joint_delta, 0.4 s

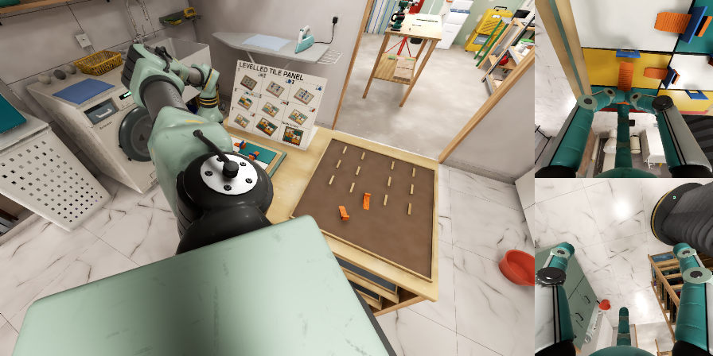R joints -9 101 12 115 -113 106 83, 344 -476 268, 0 0 -100, 0 100 0, 142, tips 0 -82 147, 71 41 147, -71 41 147. L joints 73 107 -112 59 -91 85 -93, 50 766 96, -14 -13 -98, 96 -24 -10, 3, tips 0 8 145, 7 -2 144, -10 -7 146. Torso joints 494. Base. Head 71 50. Camera 47 74 646, 21 61 -76, 95 -33 0

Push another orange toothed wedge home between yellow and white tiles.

L499500501501499500501497t500492495i490502494m513510491 B500500500 E500500
